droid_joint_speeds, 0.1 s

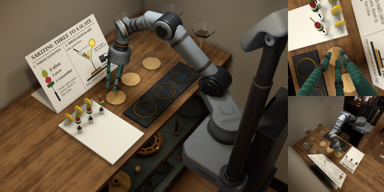R joints 36 -40 47 77 4 67 36, 633 28 84, 0 31 -95, 89 44 15, 34. Torso joints 817. Camera -268 945 1369, 42 -54 -73, -78 -62 1

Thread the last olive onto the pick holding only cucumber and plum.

[-0.39, 0.28, 0.24, -0.36, -0.93, 0.26, 0.35, 0.74, 0.000]
